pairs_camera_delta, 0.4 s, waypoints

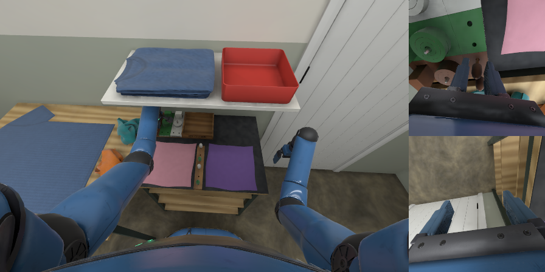R 421 130 856, 0 58 81, -100 -4 3, 94. L -279 -42 941, -18 50 85, -41 74 -53, 30. Head 3 54. Camera 794, 0 -58 -81

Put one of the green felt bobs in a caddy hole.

R: position x=+0 y=+0 z=+0 rotation rx=+0.0 ry=+0.0 rz=+0.1 | L: position x=+0 y=-20 z=-28 | head pan=+0.1 tilt=+0.0
